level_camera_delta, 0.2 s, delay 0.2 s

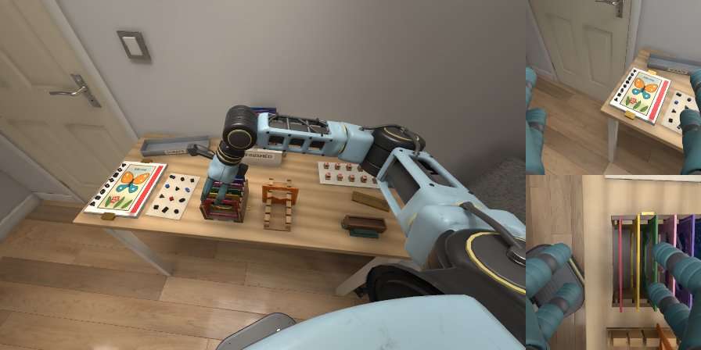R -131 434 330, -40 92 3, 11 2 99, 61, tips 19 -40 132, 19 37 132, -19 37 132, -19 -38 132. L -514 177 88, -34 36 87, 93 -1 37, 112, tips 19 66 131, 19 -66 131, -19 -66 131, -19 66 131. Base. Head -24 49. Camera 1420, 0 75 66, 100 0 0

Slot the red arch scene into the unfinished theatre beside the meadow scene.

R556442494502500500551t500474499i500529499m500529499r500471499 L500500500500500500500 B500500500 E500500
